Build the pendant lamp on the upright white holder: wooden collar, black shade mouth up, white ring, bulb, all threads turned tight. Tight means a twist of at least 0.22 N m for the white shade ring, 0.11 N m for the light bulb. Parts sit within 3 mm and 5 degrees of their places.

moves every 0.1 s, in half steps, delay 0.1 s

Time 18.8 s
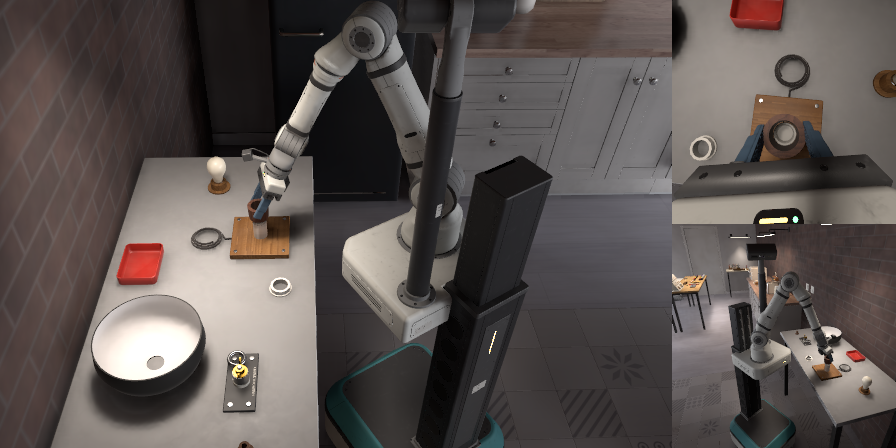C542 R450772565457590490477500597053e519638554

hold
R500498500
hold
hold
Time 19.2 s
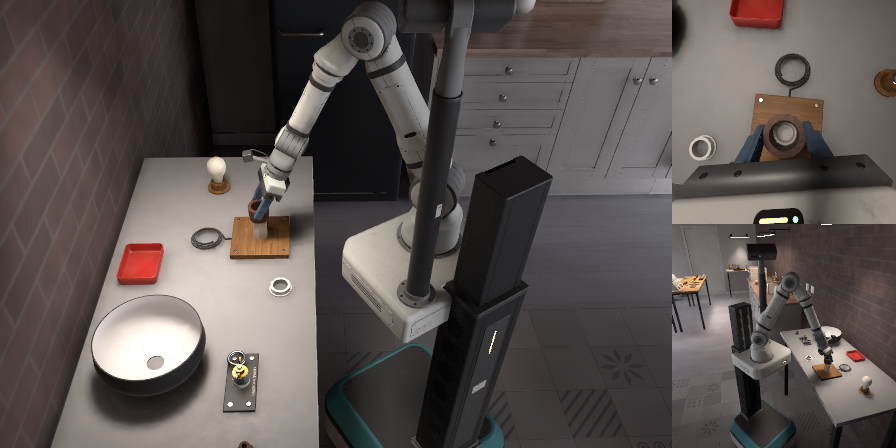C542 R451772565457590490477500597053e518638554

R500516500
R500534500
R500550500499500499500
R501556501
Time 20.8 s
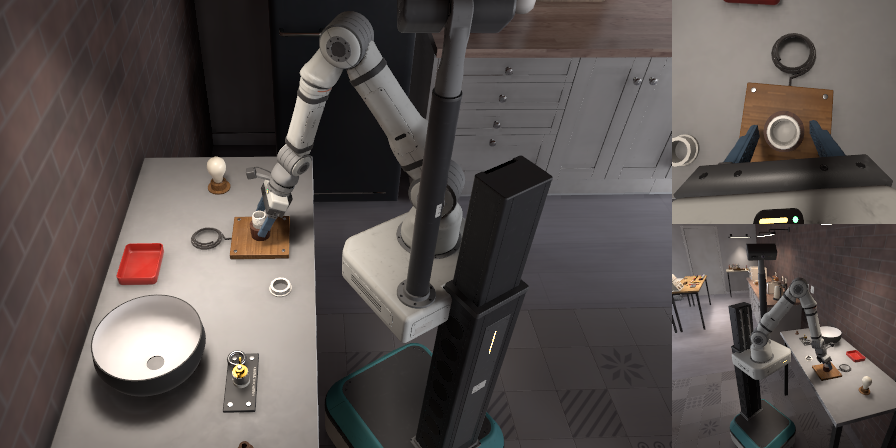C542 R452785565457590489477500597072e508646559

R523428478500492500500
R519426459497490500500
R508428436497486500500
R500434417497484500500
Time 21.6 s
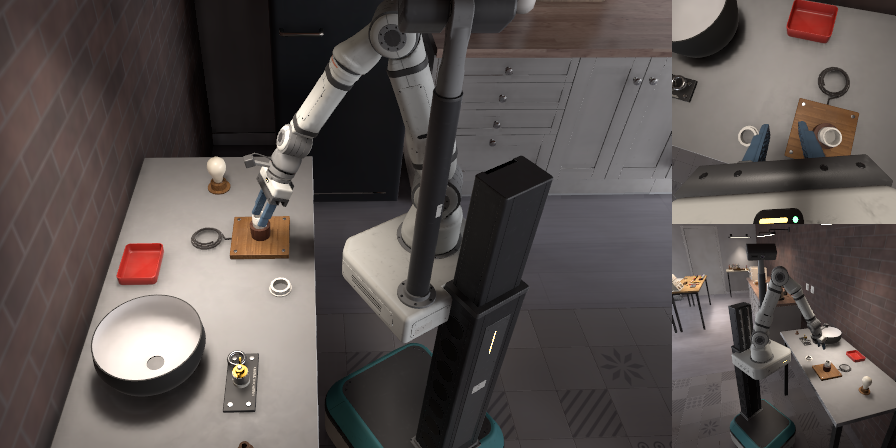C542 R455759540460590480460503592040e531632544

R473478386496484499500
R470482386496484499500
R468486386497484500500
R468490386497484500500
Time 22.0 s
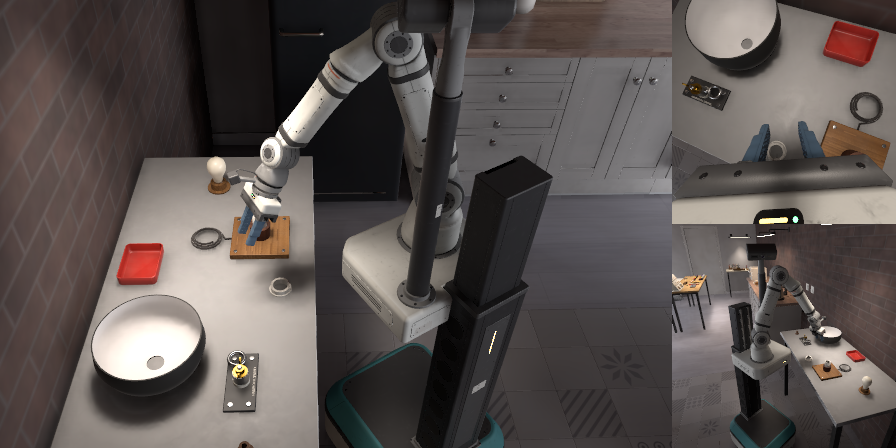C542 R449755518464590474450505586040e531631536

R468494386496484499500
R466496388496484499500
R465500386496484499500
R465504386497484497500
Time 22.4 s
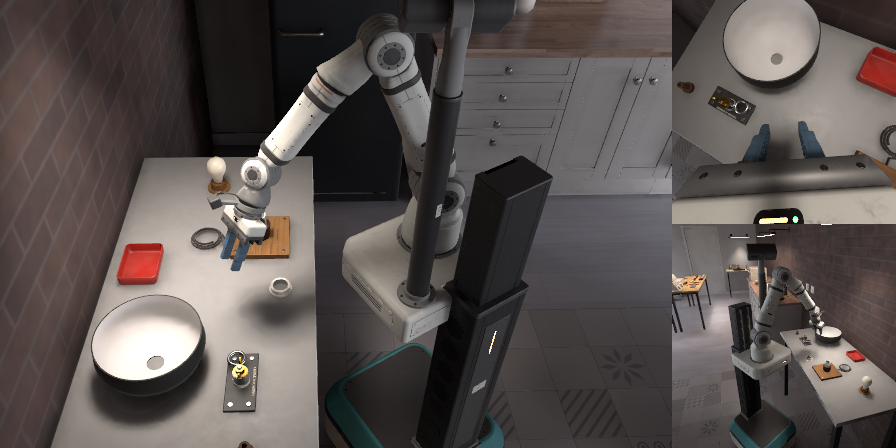C542 R443754495468589469441506580040e525634529

R465508389497484497500
R463512391496484499500
R463516391496484499500
R463522393496484499500
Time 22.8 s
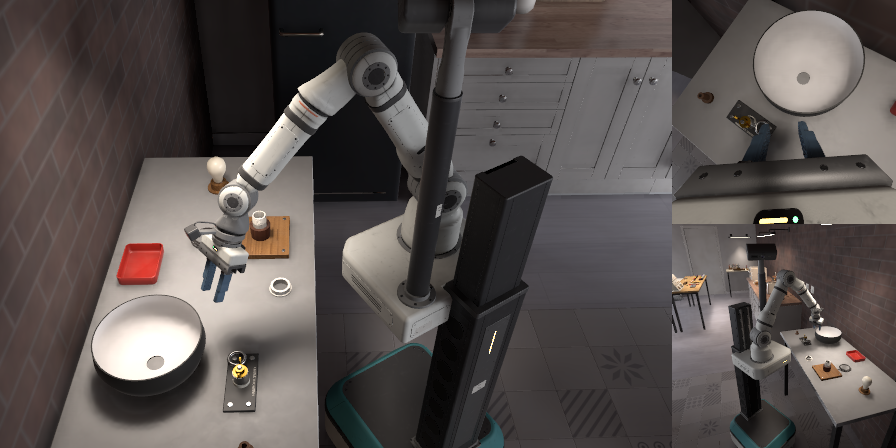C542 R436756473473590465432509573040e516640520

R466528399499484499500
R469532410499486499500
R473532426497488500500
R478532443497490500500
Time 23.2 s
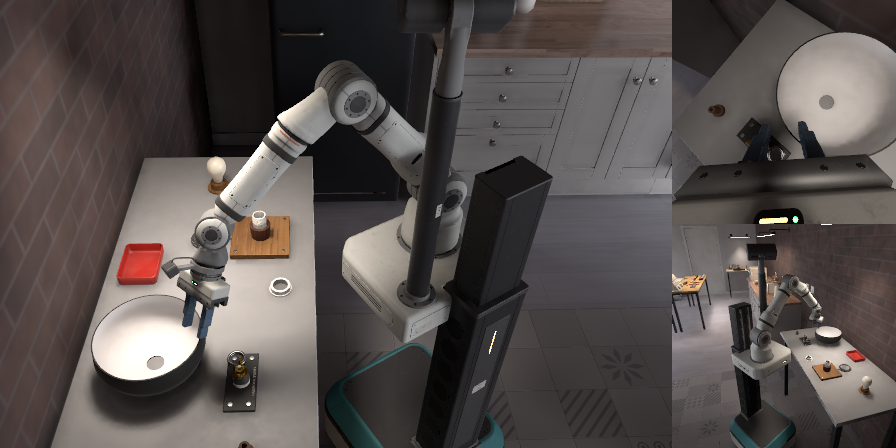C542 R430761455478590462426510566040e506649509

R485528462497492500500
R490522476
R495512489499498499500
hold
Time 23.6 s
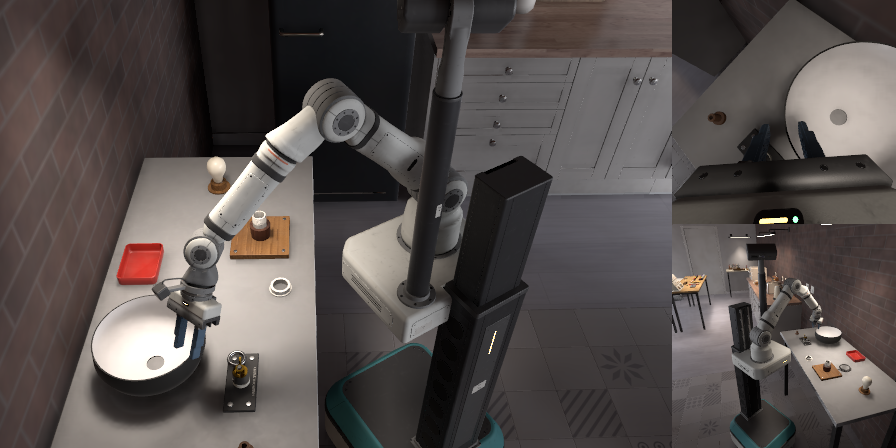C542 R426767446480589459422511562040e501655504

hold
R501500501
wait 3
R500502500
R500504500
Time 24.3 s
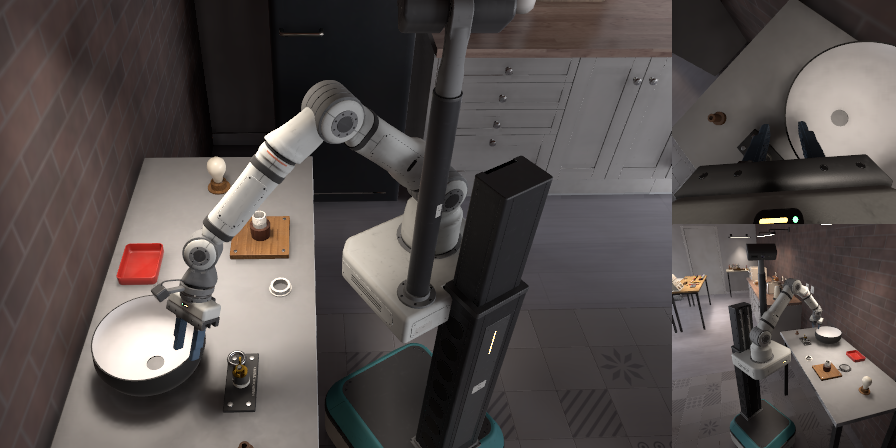C542 R426768446481589459422512562040e500656503

R497508500
R497510500501502501500
R497512500
R499512499
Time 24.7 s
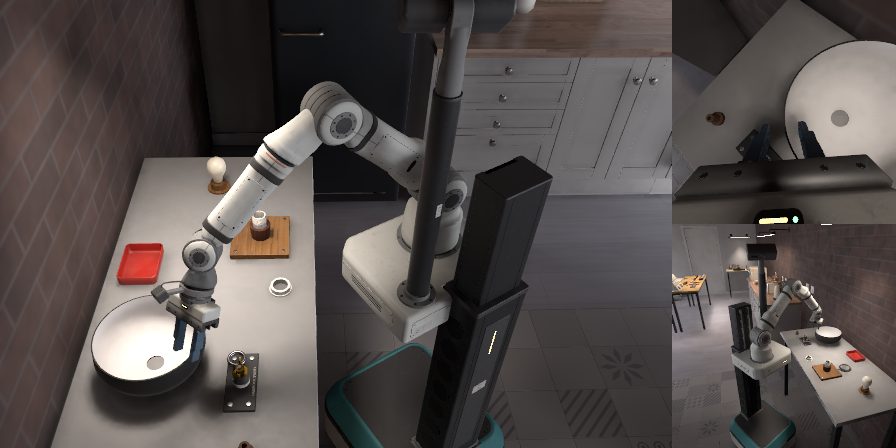C542 R426769446480589459422511562040e500657503

R499512499500500500479
R499512496
R497510494
R497510494
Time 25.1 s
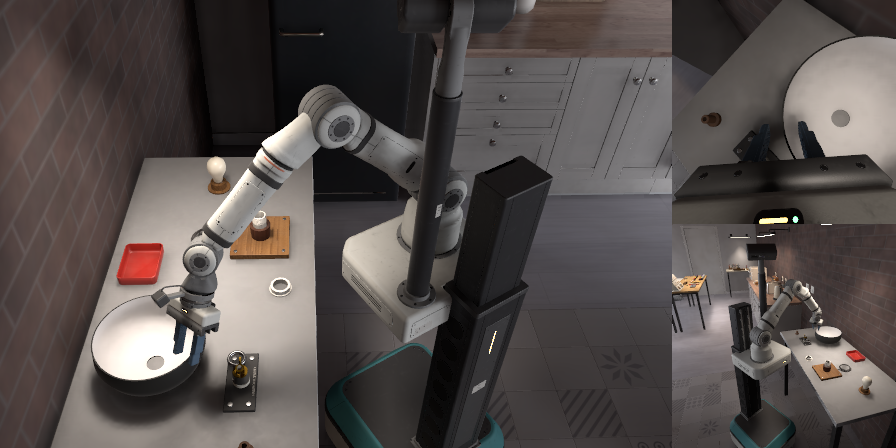C542 R425772445480589460423511562039e499658502

R497510494
R499512496
R499510496
R499510496
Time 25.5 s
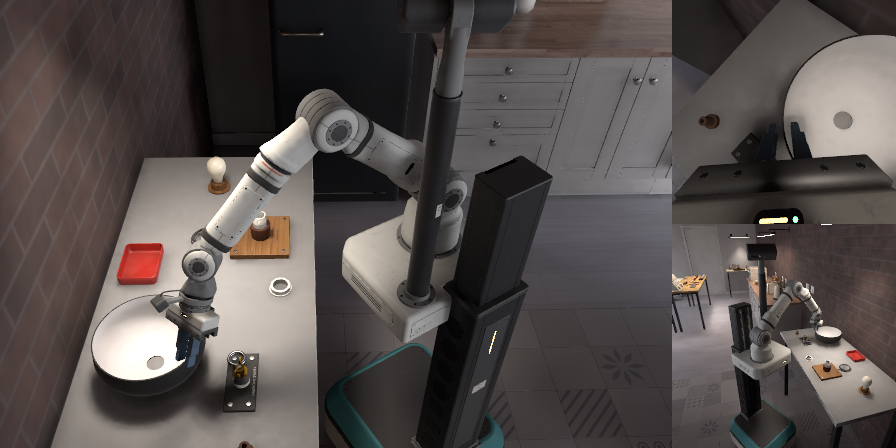C542 R425774444480589460423511562019e498660501

R497510494
R497512494
R497512494
R499510496
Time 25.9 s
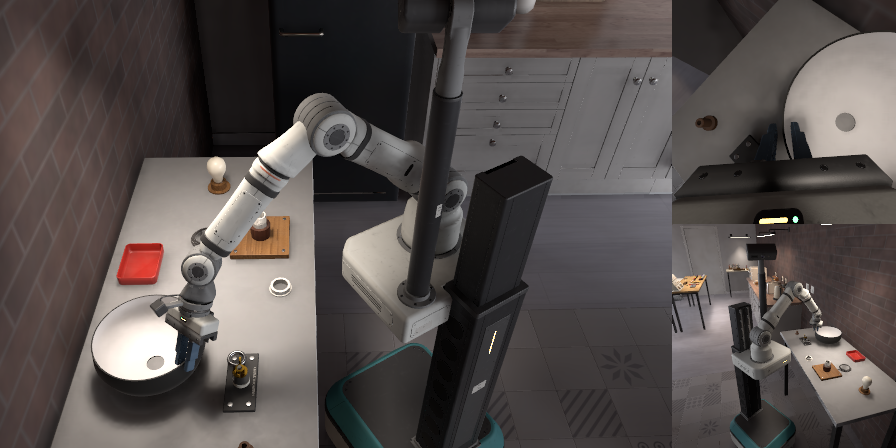C542 R424776443480589460423511562019e496661500

R499510496
R497510494
R496510496
R497508497
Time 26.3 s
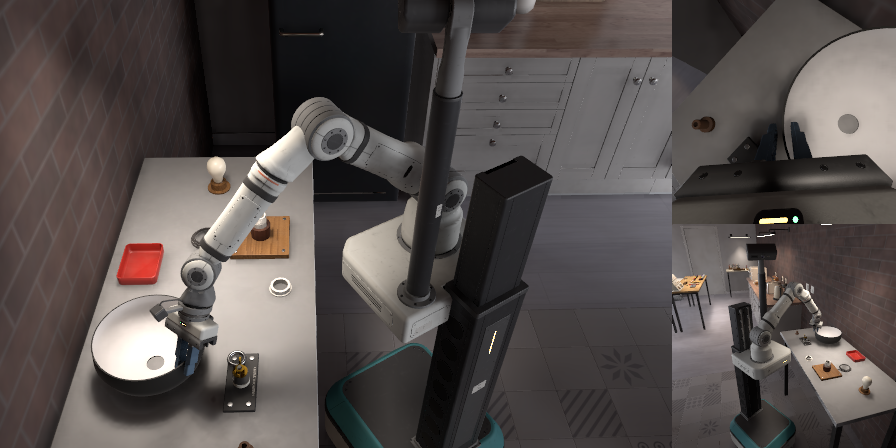C542 R424778442480589460423511562019e495663499

R499506499
hold
hold
hold
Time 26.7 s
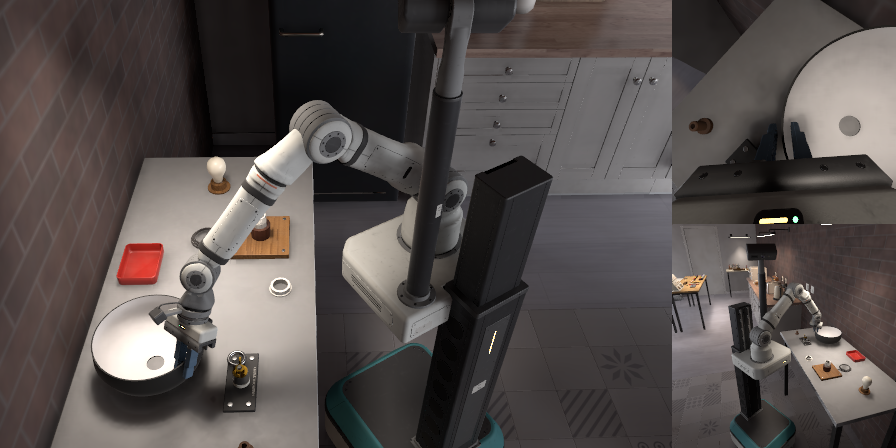C542 R423779442480589460422511562019e495664499

R500500500500500500481
hold
hold
hold
R503500500
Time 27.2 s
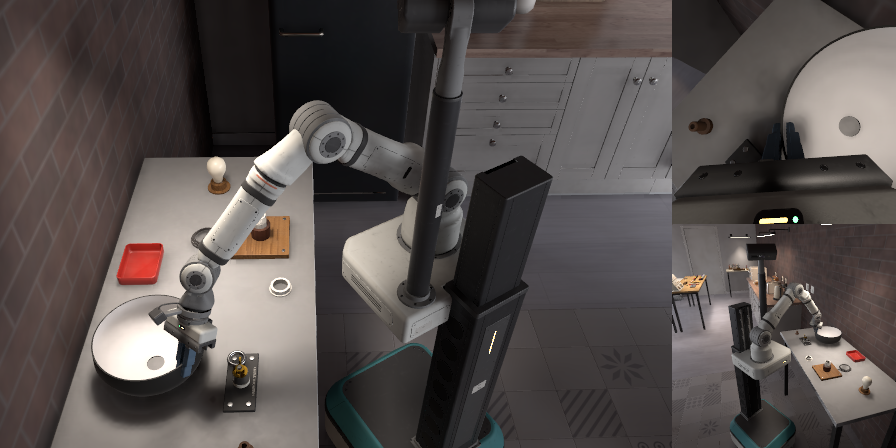C542 R423780442480589460422511562006e495664498

R501500501
hold
hold
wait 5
R501484504501502499500
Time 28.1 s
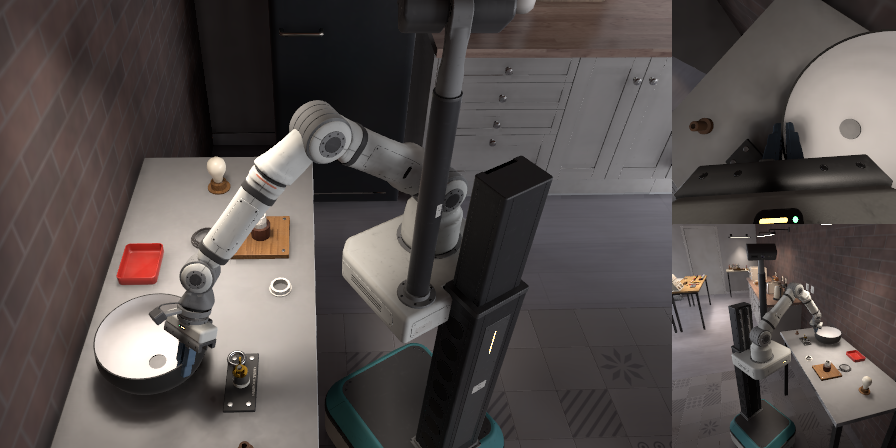C542 R423780442480589460422511562005e495664499

R504466510501504499500
R507444524501508501500
R515430541501510504500
R520424561501512504500
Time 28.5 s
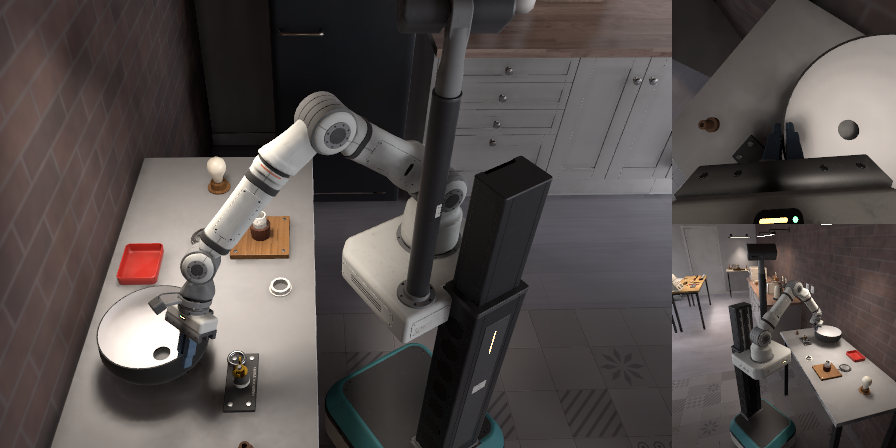C542 R425773445480590460425512565006e497660501

R527428577501514501500
R531436592501516501500
R534442598501518501500
R537450604503518503500
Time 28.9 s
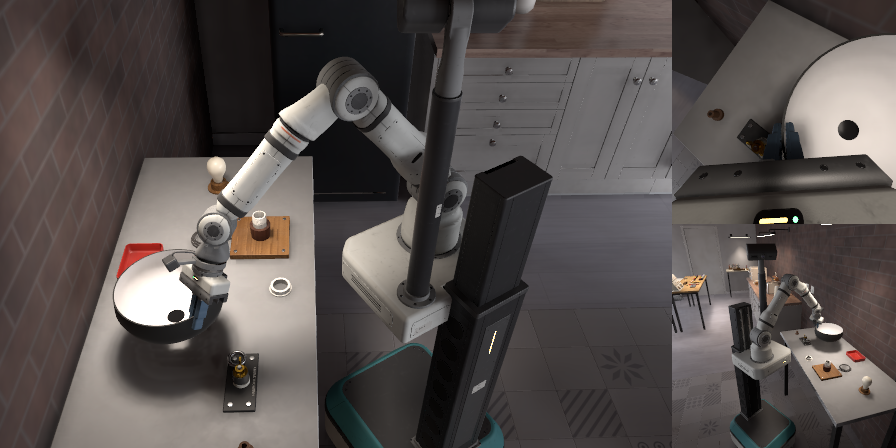C542 R430759460475589462432512573006e507647510

R538456605504518501500
R538460608503516500500
R539464609503516500500
R539468612501518501500
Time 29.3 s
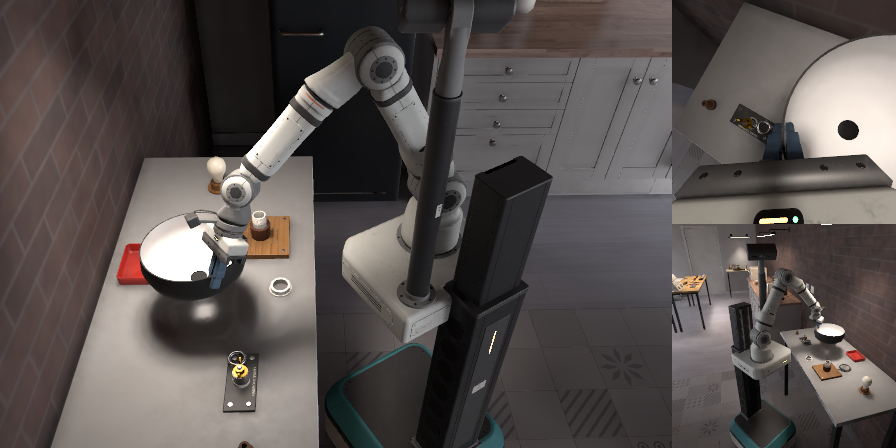C542 R438750481471589466442512581006e520637522

R539472612503518503500
R541478614504518501500
R541484614503516500500
R541490614503516500500
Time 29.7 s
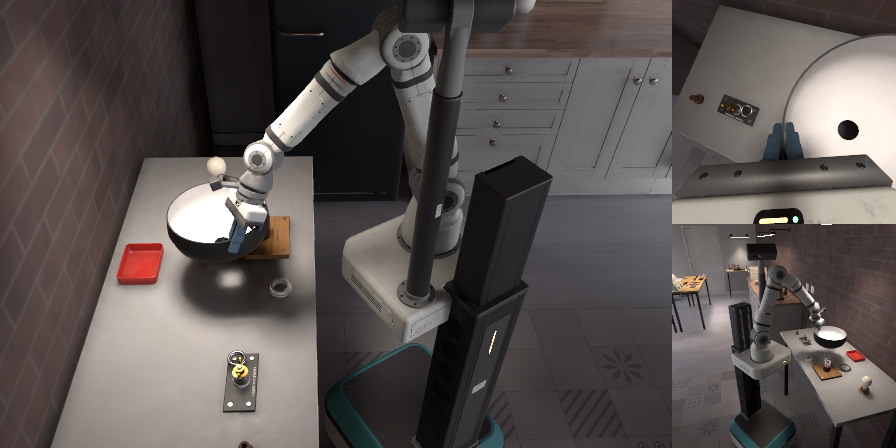C542 R446745503466589470453511588006e532631531

R541496614503518500500
R538506608504518501500
R535516599504516501500
R529528581504514501500
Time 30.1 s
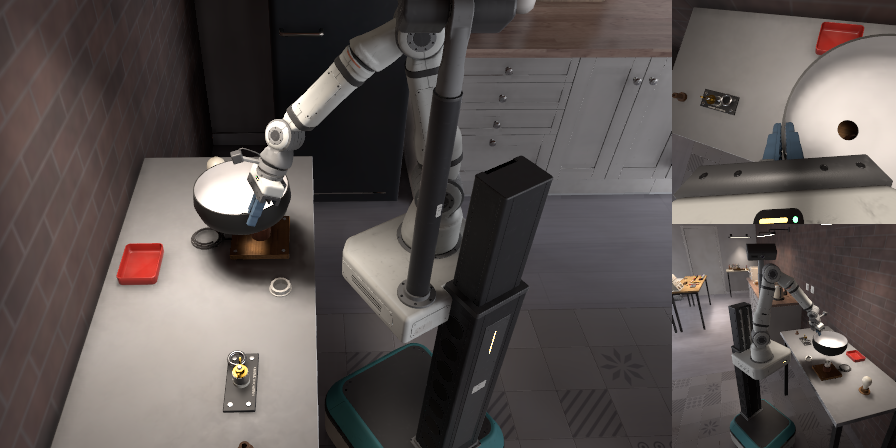C542 R454745525463589474464512592006e542628537

R522534563503512500500
R514534540504508499500
R507526524504506499500
R504516510
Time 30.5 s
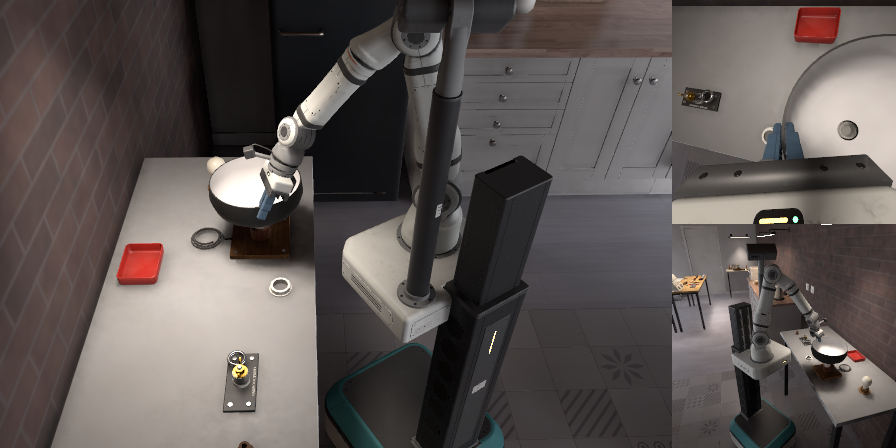C542 R458752536462590477470512595006e541629540

hold
hold
R500498500504500501500
hold
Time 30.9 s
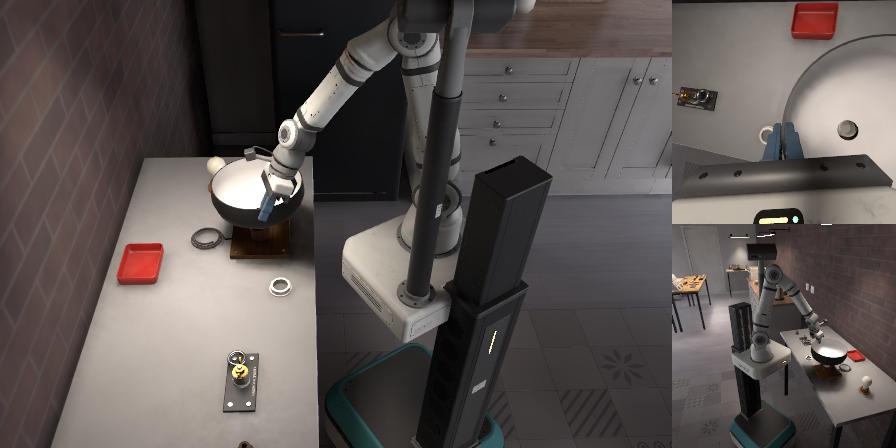C542 R458753536462590478471511595006e540629541

hold
R501498501
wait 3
R499500501504500501500
R499504501
R499506501506500503500
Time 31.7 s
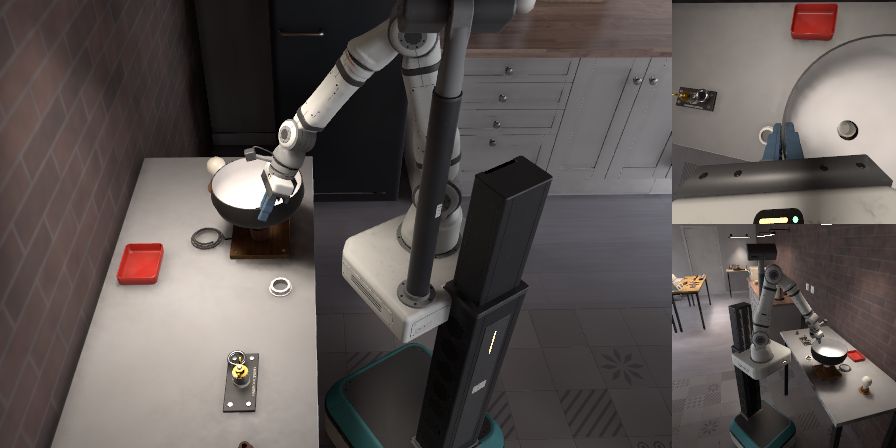C542 R458753536461590479471510595006e540629540

R500508503
R500508503506500503500
R500510503
R499510501504500501500
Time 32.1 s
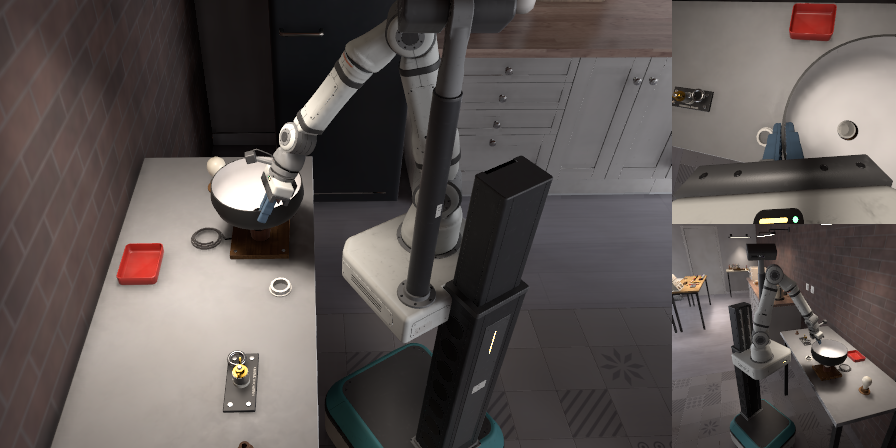C542 R458755537460590480471509595006e538629541

R500510503
R501510501
R501512501
R501512501
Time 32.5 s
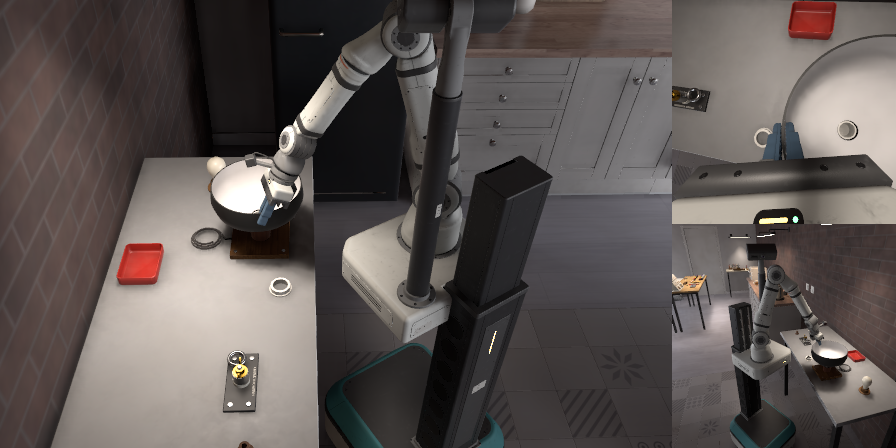C542 R458757537460590481471508595006e536630541

R501510501
R503510500
R503510500
R501510501
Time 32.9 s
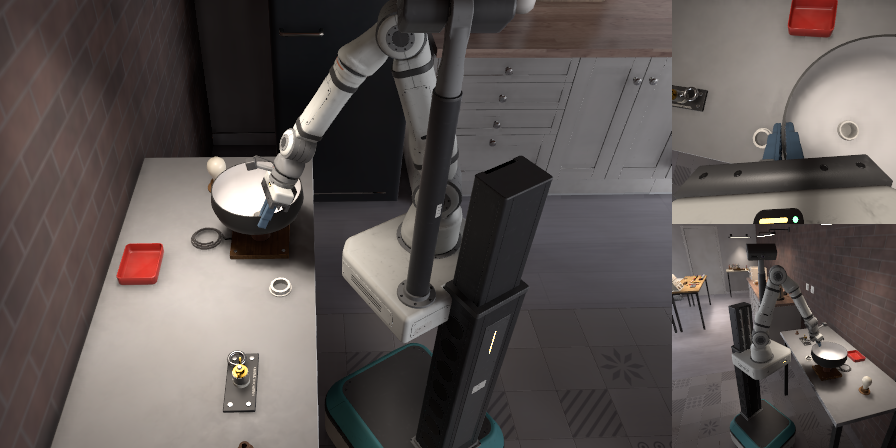C542 R458760537460590480471508595006e534631541

R501510501
R501510501
R500510500
R500510500
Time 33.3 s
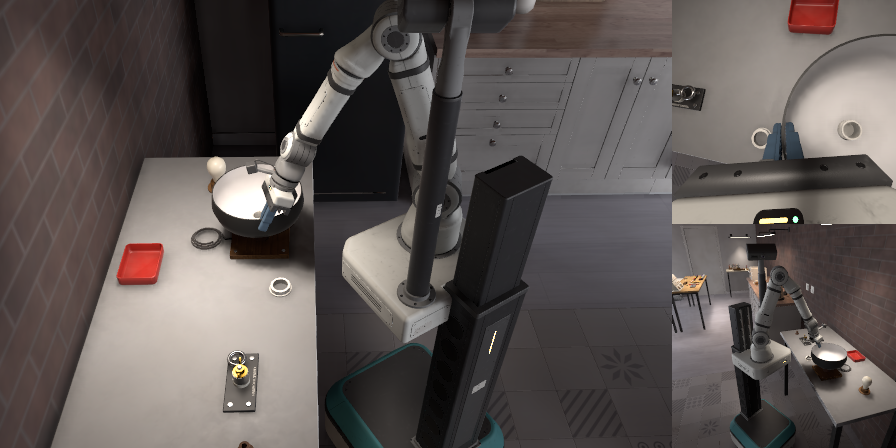C542 R458762537460589480471508595006e531631541

R501510501
R501510501
R501510501
R501508501
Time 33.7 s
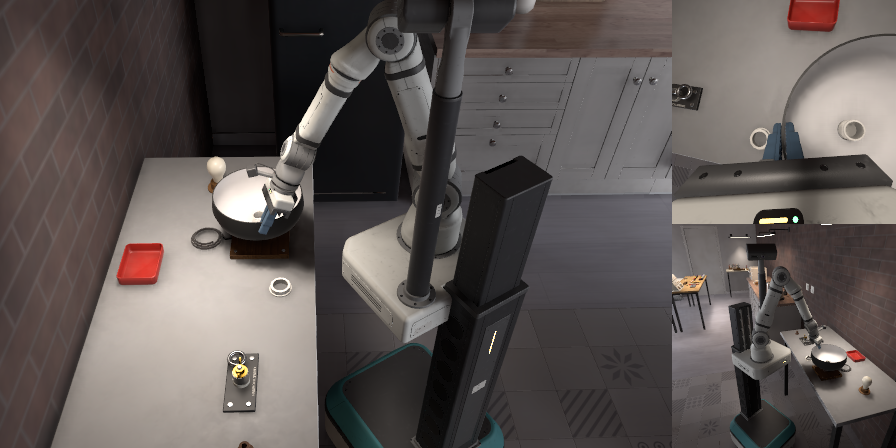C542 R458764537460589480471508595006e529632542

R501508501
R500496500
hold
hold
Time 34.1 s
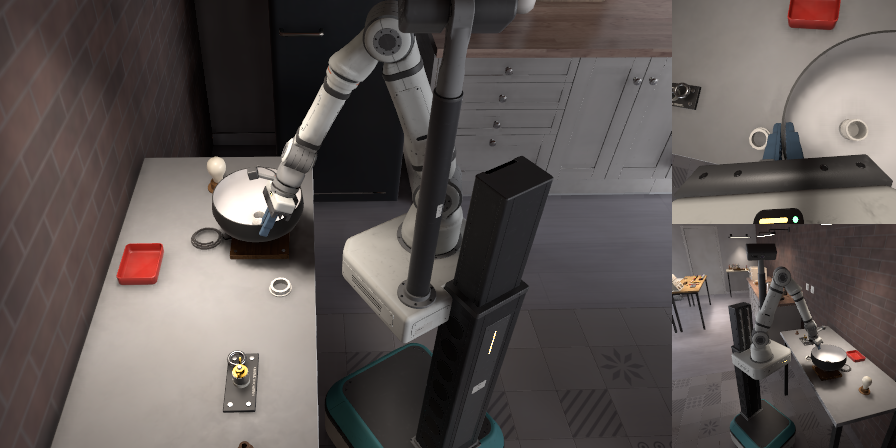C542 R458766536460589481471508595005e528633542

R501498501
hold
hold
R499500501500500500519
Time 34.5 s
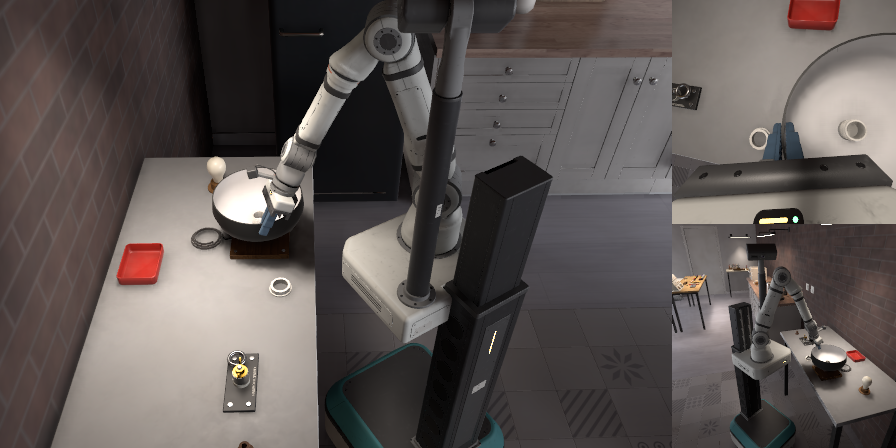C542 R458765537460589480471508595005e528633542

hold
hold
hold
hold
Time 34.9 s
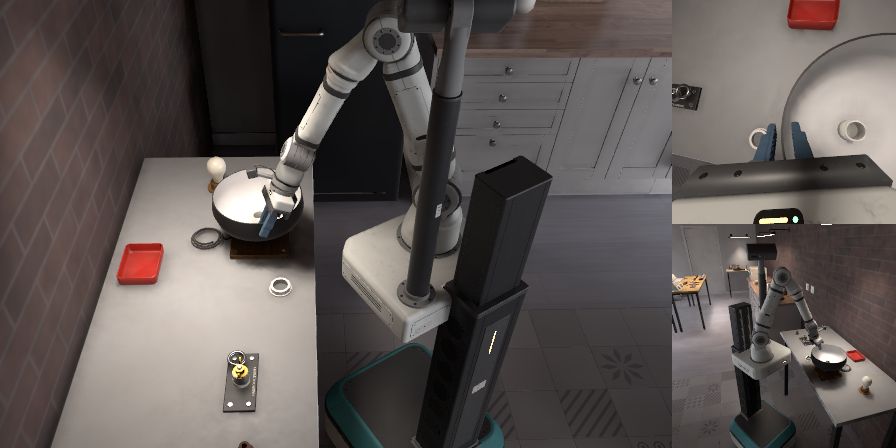C542 R458765537460589480471508595025e528633542

hold
R501494501
R510480504
R517464506501498501500
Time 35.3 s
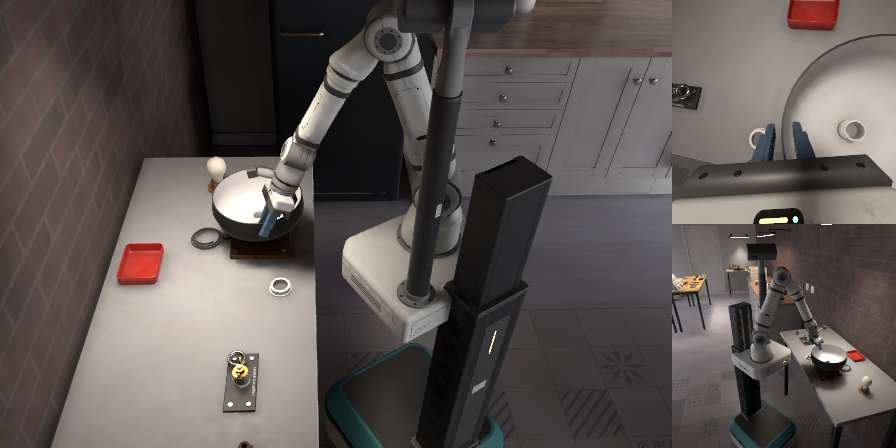C542 R458765537460589480471508595024e528633542

R524446510503494500500
R528434512507488499540
R532422510511478497540
R535412505514470497540
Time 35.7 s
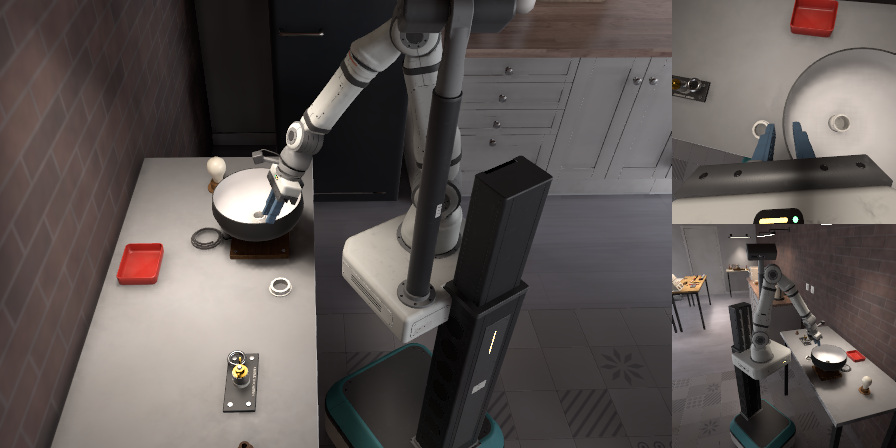C542 R463753539461590481465505594024e541629541

R535404499517462497540
R533404488521458499540
R524418468521454502540
R513444451521452505540
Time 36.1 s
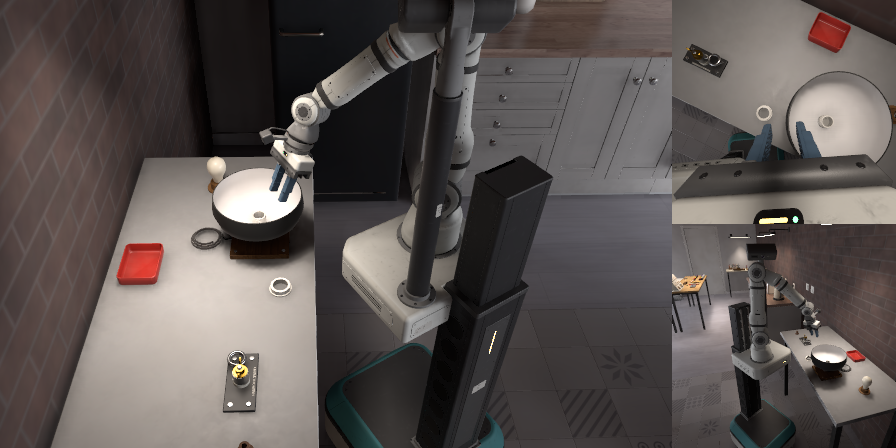C542 R470735538467593484442494581039e562626537

R501490441521452507537
R491534439520454509500
R488576445518454507500
R488600456518454504500
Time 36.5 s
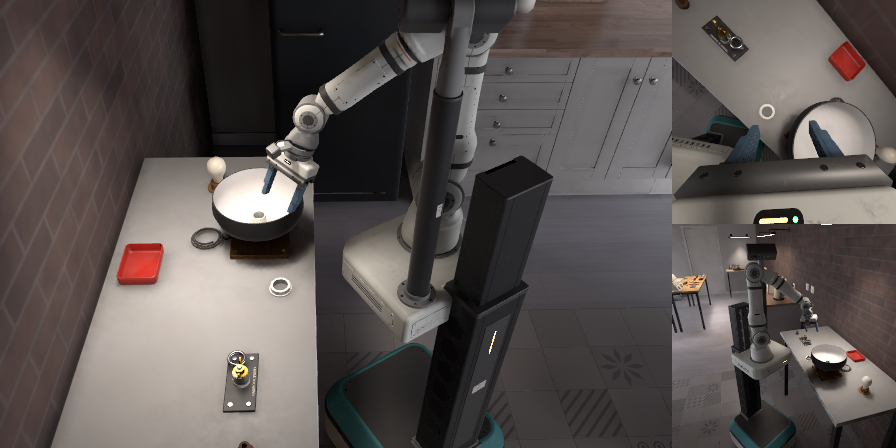C542 R470735527467593486420480556075e566626537

R492616469520452497500
R496620479521452490500
R499622487521452482500
R502620490520454478500
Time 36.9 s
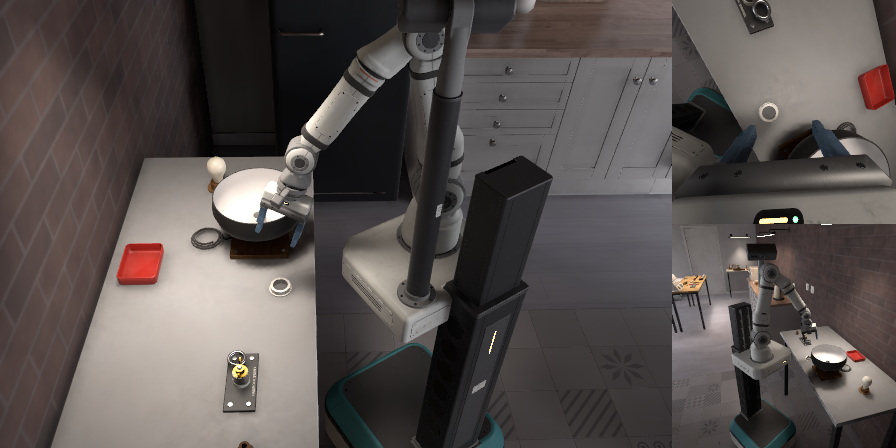C542 R468758521474596489405477523080e544628535

R504616493517454475500
R504606496516456476500
R506592500514462480500
R504576501510468485500
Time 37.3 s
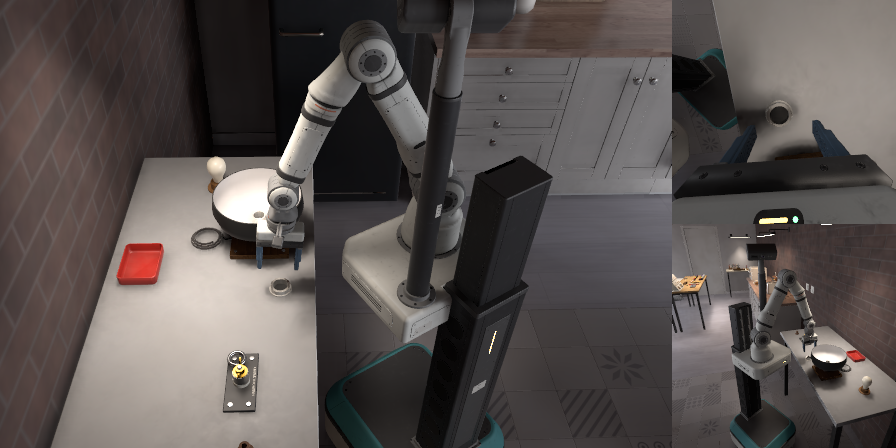C542 R469780520494600496401493490080e517638529

R503558500507476490500
R501540501504484496500
R500518500501492499500
hold
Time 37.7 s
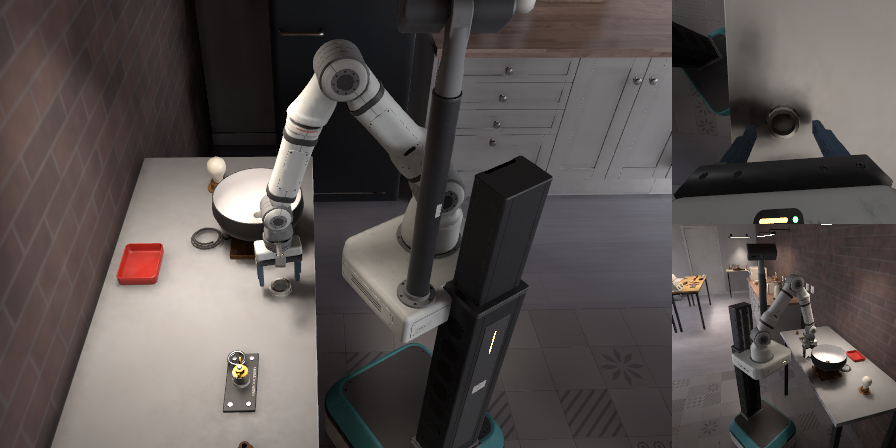C542 R469791520500600501403500475080e504646526

hold
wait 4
R501502501
R501504501500496500500
R501506501500490500500
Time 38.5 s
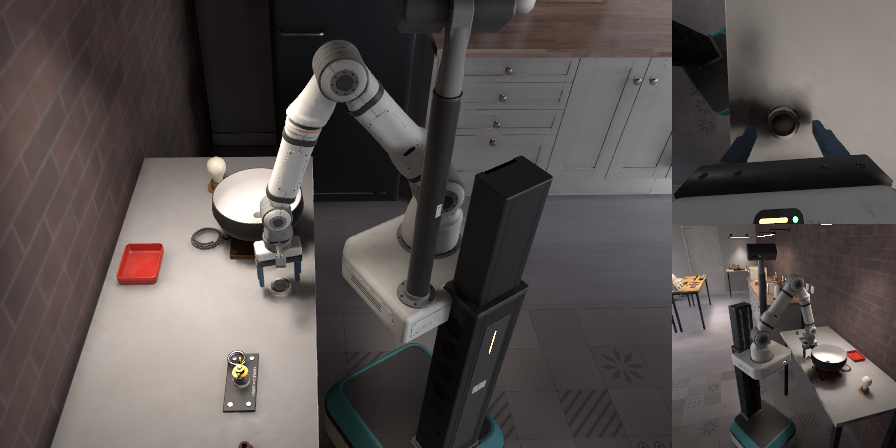C542 R469791520500600500403500474080e503647526

R501508501500486500500
R501510501500486500500
R501510501500486500500
R499510501500488500486
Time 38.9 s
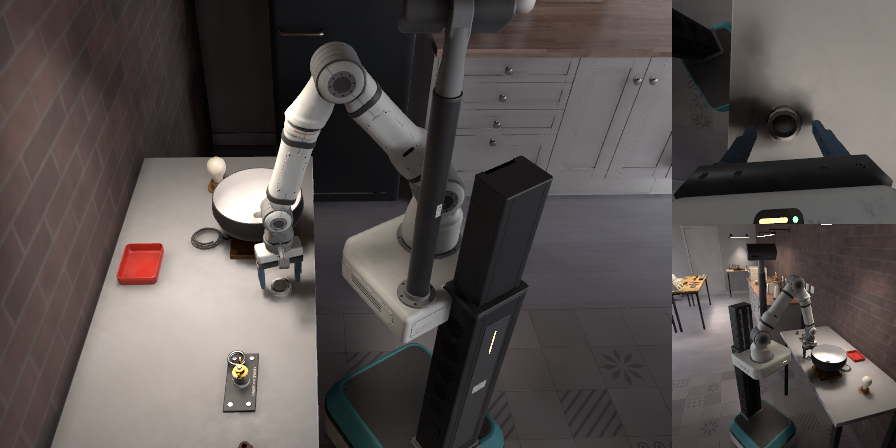C542 R470793520500600500406500467080e502648526

R500510500
R500512500
R501512501
R501510501
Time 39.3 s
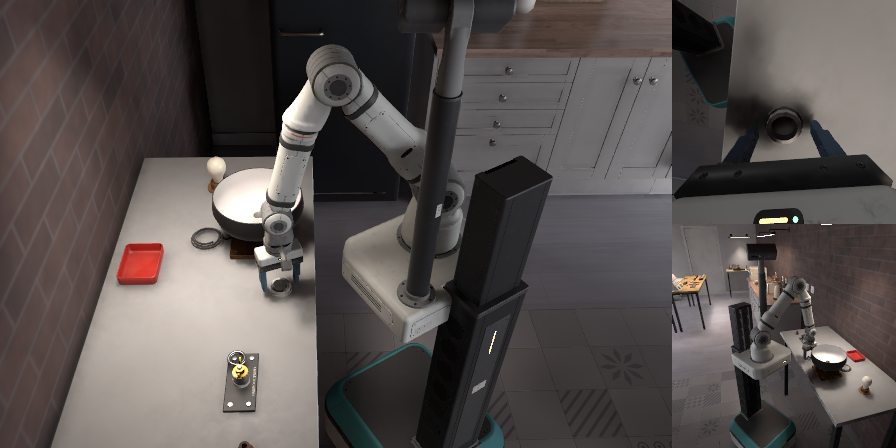C542 R470795520500600500408500462070e500649526

R500508500
R500506500
R500504500
hold
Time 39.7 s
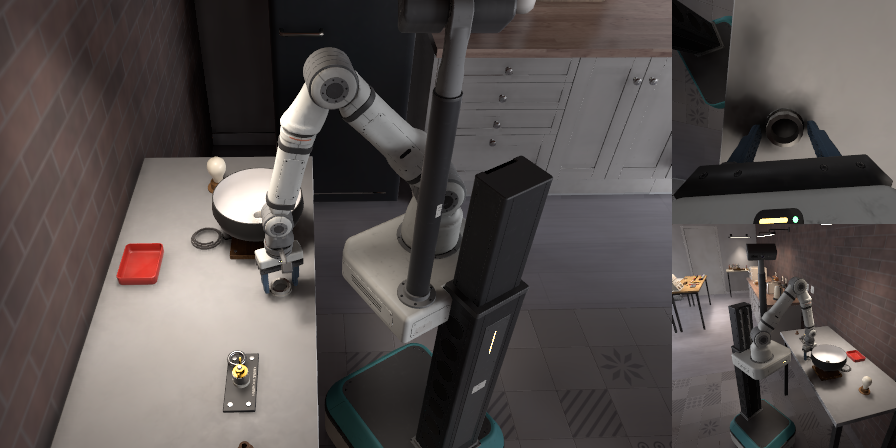C542 R470797520500600500408500462066e499650525

R500500500
hold
R500500500500500500460
R500500500500500500460
R500500500500498500460
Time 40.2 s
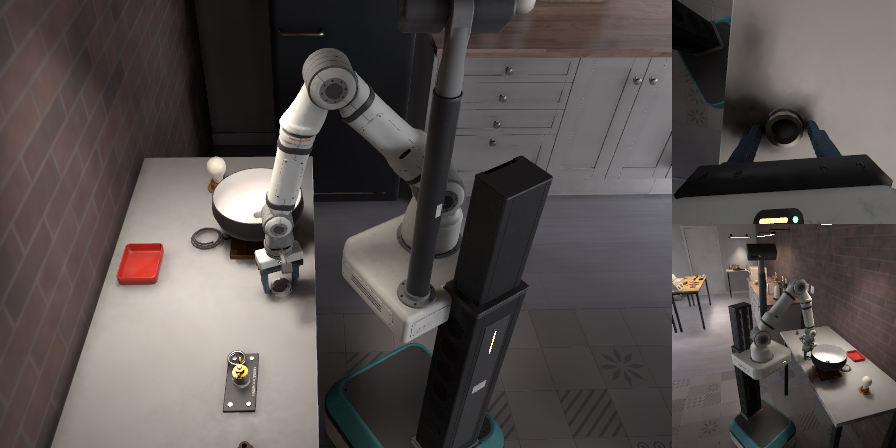C542 R470797520500600500408500462065e499651525

R500500500501498501460
R500500500501500501460
R500500500500500500490
R500500500500500500490
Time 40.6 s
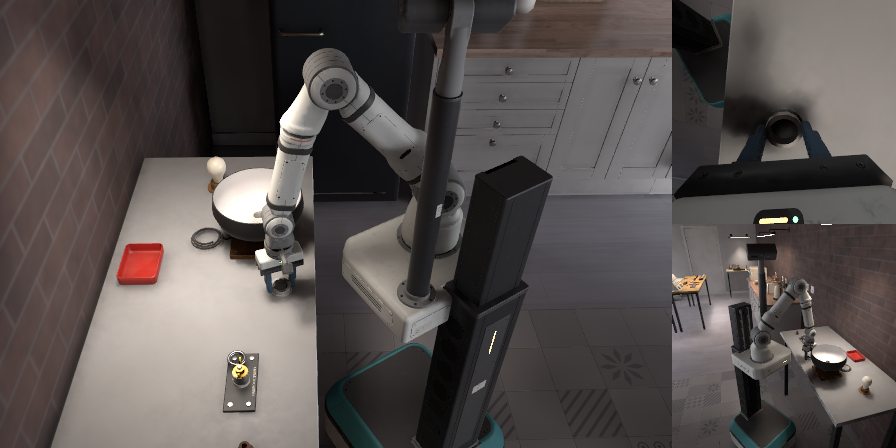C542 R470797520500600501408500461050e499650525

R500500500500500500490
hold
hold
hold
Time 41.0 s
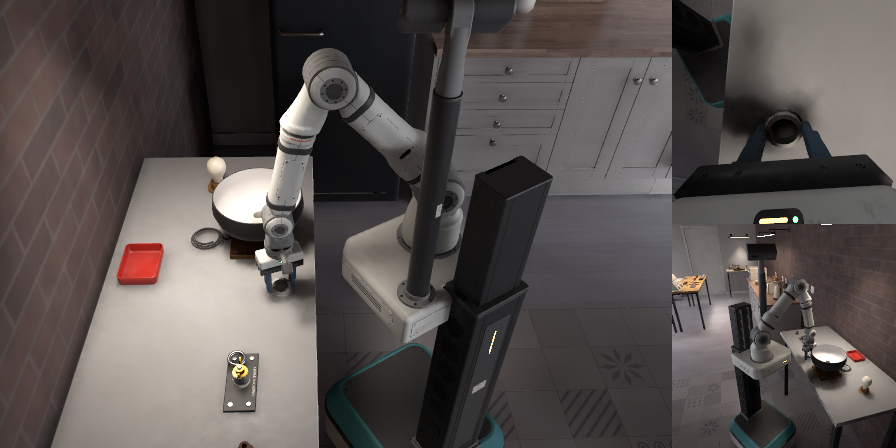C542 R470797520500600501408500461050e499651525

hold
R500482500500492500500
R500462500500484500500
R499438501500470503500
R497422503500456508500
